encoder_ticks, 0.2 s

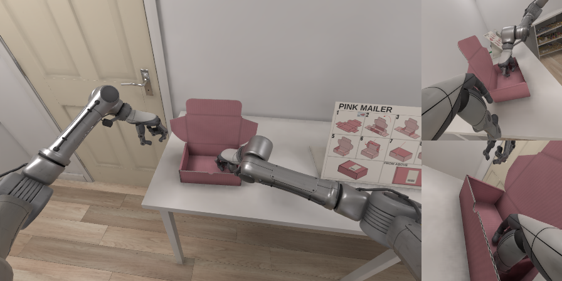R joints 51 29 -67 93 42 -51 25, 647 18 3, 0 0 -100, 64 77 0, 16, tips 16 28 119, 18 72 120, 7 47 77, -11 43 69. L joints 38 45 -16 86 89 -82 -37, 668 296 123, -8 -18 -98, -43 89 -13, 16, tips 16 -27 122, 18 -70 123, 6 -49 76, -11 -43 70. Torso joints 790. Base. Camera 135 13 645, 73 10 -67, 13 -99 0
2624,2380,1283,3110,2531,1462,2333,16,16,28,119,18,72,120,7,47,77,-11,43,69,2475,2562,1869,3030,3058,1118,1623,16,16,-27,122,18,-70,123,6,-49,76,-11,-43,70,790,0,0,2048

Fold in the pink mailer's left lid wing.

2617,2375,1276,3095,2529,1470,2327,21,15,25,121,17,76,123,7,47,78,-11,43,69,2539,2548,1878,2881,3082,1101,1606,14,16,-30,122,17,-71,123,6,-48,80,-11,-43,70,789,0,0,2048
